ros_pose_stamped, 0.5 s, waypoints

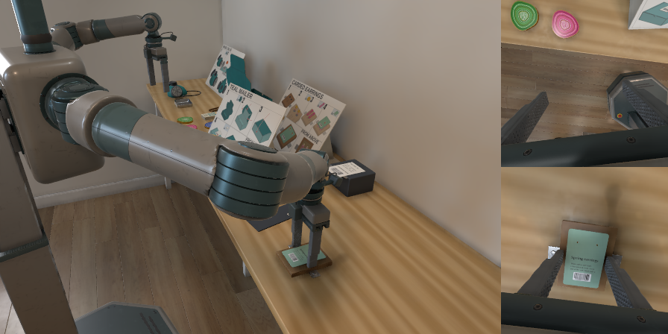R 469 -517 27, 0 0 -100, -27 -96 0, 72. L 539 459 255, 0 0 -100, 0 -100 0, 128. Base. Camera -85 -1013 665, 54 70 -46, 79 -61 0
right_pose: {position: {x: 0.4691, y: -0.5172, z: 0.0273}, orientation: {x: 0.991, y: -0.137, z: -0.001, w: 0.001}}
right_gripper: {position: 0.0723}
left_pose: {position: {x: 0.5393, y: 0.4586, z: 0.2551}, orientation: {x: 1.000, y: 0.000, z: -0.001, w: 0.001}}
left_gripper: {position: 0.1280}
base: {forward: 0.0000, left: 0.0000, turn_left: 0.000}

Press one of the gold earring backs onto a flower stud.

right_pose: {position: {x: 0.4748, y: -0.5095, z: 0.0542}, orientation: {x: 0.991, y: -0.133, z: -0.002, w: 0.001}}
left_pose: {position: {x: 0.5394, y: 0.4584, z: 0.2552}, orientation: {x: 1.000, y: 0.000, z: -0.001, w: 0.000}}
